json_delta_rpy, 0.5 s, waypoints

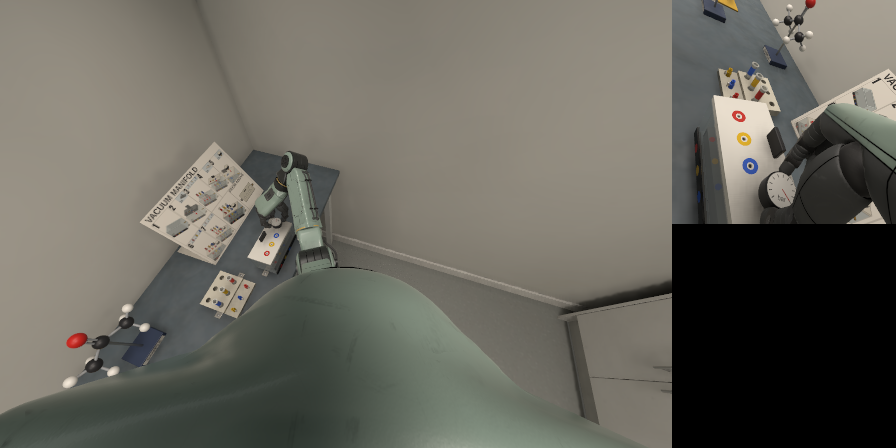R 538 282 1003, -2 2 -100, -57 82 3, 24, tips 19 25 149, 20 85 150, 8 53 90, -13 48 79. Base. Camera 98 6 1749, 52 5 -86, 9 -100 0

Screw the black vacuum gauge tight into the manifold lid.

{"arm": {"position": {"x": 0.1, "y": 0.2, "z": -0.2}, "rotation": {"roll": 0.0, "pitch": -0.2, "yaw": -21.5}, "grip": 0.06, "thumb": {"thumb_x": 1.3, "thumb_y": 13.8, "thumb_z": -2.5}, "index": {"index_x": 1.6, "index_y": -15.1, "index_z": -3.4}, "middle": {"middle_x": 0.0, "middle_y": -1.0, "middle_z": -4.0}, "ring": {"ring_x": 0.0, "ring_y": 0.0, "ring_z": -4.0}}, "base": {"forward": -0.1, "left": 0.0, "turn_left": 0.0}}
